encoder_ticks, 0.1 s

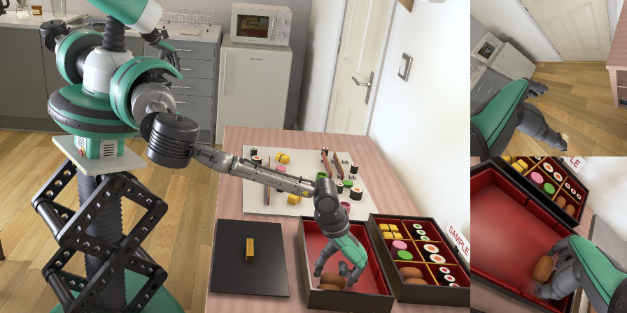R joints 93 117 -101 73 97 -53 -3, 196 -770 36, -17 15 -97, 72 -65 -23, 41, tips 15 8 124, 15 85 125, 6 43 74, -10 40 66, -21 39 59. L joints 65 96 -42 132 75 -75 50, 423 338 211, 0 0 -100, -98 -18 0, 96, tips 15 12 123, 21 -106 124, 4 -106 125, -13 -107 122, -28 -104 102. Torso joints 252. Base. Camera -503 -1208 689, 59 69 -43, 78 -62 7
3104,3375,899,2873,3155,1444,2008,41,15,8,124,15,85,125,6,43,74,-10,40,66,-21,39,59,2784,3135,1568,3550,2897,1192,2621,96,15,12,123,21,-106,124,4,-106,125,-13,-107,122,-28,-104,102,252,0,0,2048

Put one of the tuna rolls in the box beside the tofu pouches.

3088,3286,927,2748,3185,1315,1971,42,15,8,124,15,85,125,6,43,74,-10,40,65,-21,39,59,2784,3135,1568,3550,2898,1192,2620,96,15,12,123,21,-106,124,4,-106,125,-13,-107,122,-28,-104,102,252,0,0,2048
